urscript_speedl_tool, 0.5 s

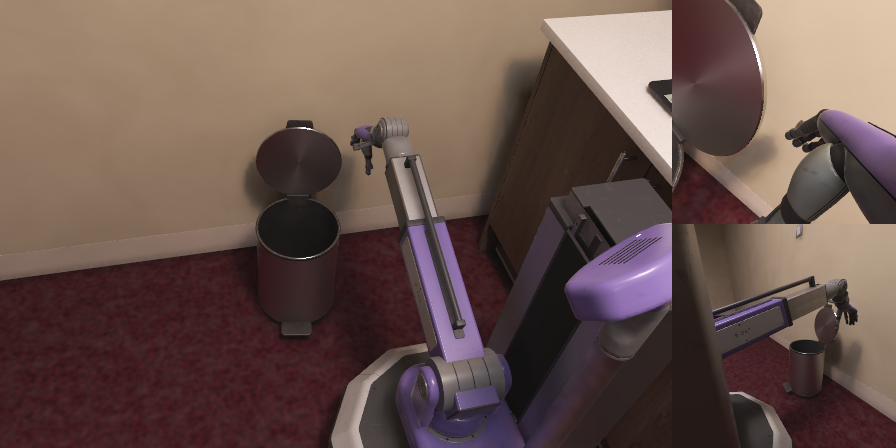R 149 1195 1374, -3 100 8, -34 -8 94, 93, tips 15 -10 122, 21 103 119, 4 105 123, -13 105 119, -28 101 98. Camera 1714, 5 73 68, 100 -6 0

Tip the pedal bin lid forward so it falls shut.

speedl(in_tool([0.134, 0.073, -0.045, 0.46, -0.01, 0.10]), a=5)
rq_move(0)
set_thumb([0.000, 0.000, 0.000])
set_index([0.000, 0.000, 0.000])
set_middle([0.000, 0.000, 0.000])
set_ring([0.000, 0.000, 0.000])
set_little([0.000, 0.000, 0.000])
